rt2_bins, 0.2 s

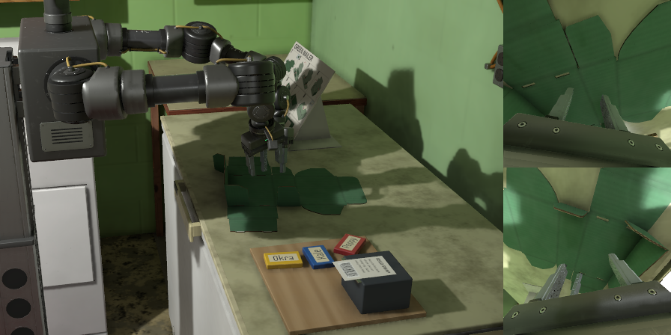R 574 -38 102, 17 27 -95, -94 -24 -23, 78. L 631 64 43, -8 -28 -96, 73 -67 14, 50. Base. Camera 43 -1754 870, 25 88 -40, 96 -27 1

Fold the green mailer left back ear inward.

0 115 154 122 135 161 65 75 136 143 126 142 106 69 138 128 128 128
